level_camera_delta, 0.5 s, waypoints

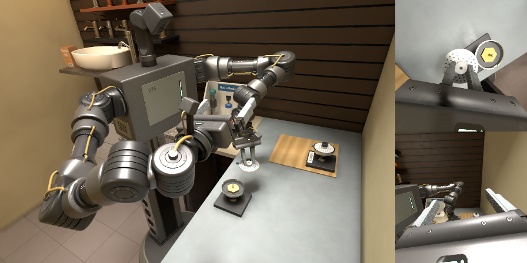R 47 217 481, 53 -17 83, 81 -19 -55, 110. L 167 632 791, 9 96 -27, -98 3 -21, 26. Base. Camera 803, -4 50 86, 100 9 0

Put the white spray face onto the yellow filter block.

R500500500 L425516440496521503495 B500500500
